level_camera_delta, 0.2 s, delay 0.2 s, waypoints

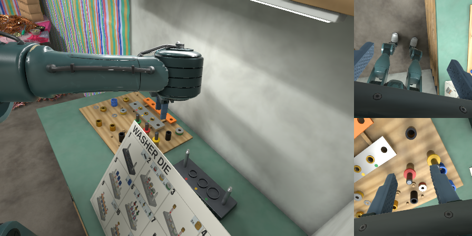R -2 478 641, 0 100 1, 36 1 -93, 50. L -595 199 629, 0 100 0, 96 0 27, 110. Base. Camera 637, 8 62 78, 99 -12 0

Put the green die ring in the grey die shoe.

R561550537500500500500 L500500500 B500500501
